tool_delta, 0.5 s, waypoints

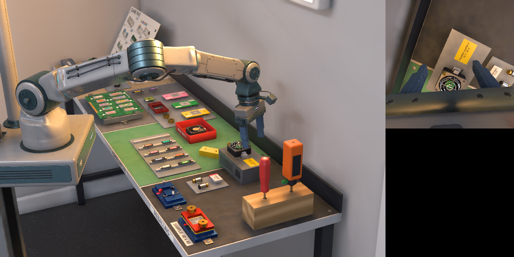R 166 822 1744, 11 99 -5, -59 2 -81, 82. Base. Camera 943, -1 41 91, 100 3 0

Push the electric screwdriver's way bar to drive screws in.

R590563494499556536500 B500500500
